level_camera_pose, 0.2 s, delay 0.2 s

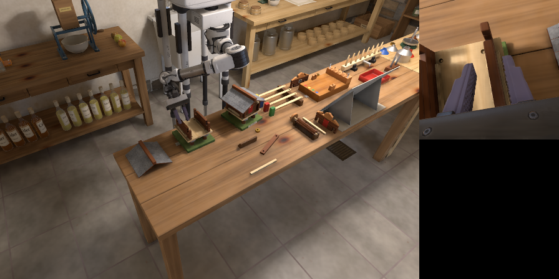R -130 902 1085, 35 75 -56, -84 -1 -54, 33. Base. Camera 1873, 0 69 72, 100 0 0
R468726521535575444416499446033 B500500500

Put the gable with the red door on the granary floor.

R489719523536575444417499445033
